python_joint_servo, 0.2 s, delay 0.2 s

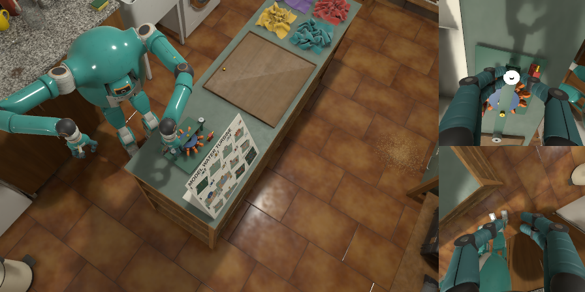R joints 119 98 -86 123 -69 89 -30, 387 -312 175, 1 0 -100, -18 -98 0, 28, tips 0 -23 145, 12 22 147, -12 22 147. L joints 113 30 -75 58 -84 94 -102, 589 17 127, 0 0 -100, -90 -44 0, 22, tips 0 22 145, 12 -17 147, -12 -18 147. Torso joints 441. Base. Camera 1199 -202 1520, -33 27 -91, 59 80 2
right.servo_j([2.076, 1.707, -1.496, 2.139, -1.209, 1.559, -0.523])
right.gripper.move(0.028)
right.move_thumb(0.000, -0.023, 0.145)
right.move_index(0.012, 0.022, 0.147)
right.move_middle(-0.012, 0.022, 0.147)
left.servo_j([1.977, 0.519, -1.307, 1.004, -1.459, 1.637, -1.774])
left.gripper.move(0.022)
left.move_thumb(0.000, 0.022, 0.145)
left.move_index(0.012, -0.017, 0.147)
left.move_middle(-0.012, -0.018, 0.147)
torso.move(0.441)
base.move(0.000, 0.000, 0.000)

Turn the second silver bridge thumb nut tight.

right.gripper.move(0.029)
right.move_index(0.012, 0.023, 0.147)
left.servo_j([1.999, 0.517, -1.298, 0.984, -1.449, 1.660, -1.788])
left.gripper.move(0.032)
left.move_thumb(0.000, 0.025, 0.145)
left.move_index(0.012, -0.024, 0.147)
left.move_middle(-0.012, -0.024, 0.147)
